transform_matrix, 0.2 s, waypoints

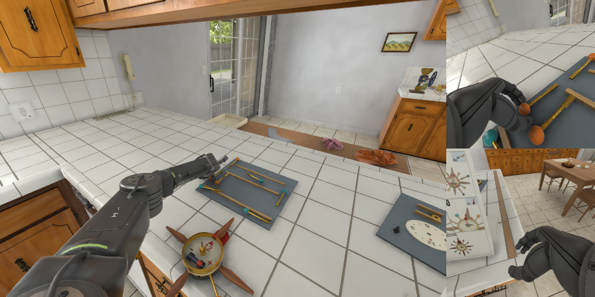R 311 -642 112, 11 60 -79, 78 -54 -31, 32, tips 13 17 104, 20 61 105, 5 62 106, -8 34 55, -18 32 50. L 662 529 25, 37 -7 -93, -20 -98 0, 29, tips 13 -18 104, 20 -60 105, 5 -60 105, -8 -34 56, -18 -33 50. Base. Head 37 29. Camera 126 54 573, 70 53 -48, 60 -80 0
right matrix: 0.615 0.781 0.112 0.311 0.582 -0.544 0.604 -0.642 0.533 -0.306 -0.789 0.112; gripper: 0.032; thumb: 0.013 0.017 0.104; index: 0.020 0.061 0.105; middle: 0.005 0.062 0.106; ring: -0.008 0.034 0.055; little: -0.018 0.032 0.050
left matrix: 0.907 -0.205 0.367 0.662 -0.191 -0.979 -0.075 0.529 0.374 -0.002 -0.927 0.025; gripper: 0.029; thumb: 0.013 -0.018 0.104; index: 0.020 -0.060 0.105; middle: 0.005 -0.060 0.105; ring: -0.008 -0.034 0.056; little: -0.018 -0.033 0.050
base: 0.000 0.000 0.000
head: 0.642 0.498

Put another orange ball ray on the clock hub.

right matrix: 0.615 0.781 0.112 0.311 0.581 -0.544 0.605 -0.642 0.533 -0.307 -0.788 0.112; ring: -0.008 0.034 0.056
left matrix: 0.907 -0.205 0.367 0.662 -0.190 -0.979 -0.075 0.529 0.374 -0.002 -0.927 0.025; gripper: 0.019; thumb: 0.013 -0.023 0.104; index: 0.020 -0.055 0.105; middle: 0.005 -0.055 0.105; little: -0.017 -0.033 0.050
head: 0.641 0.498
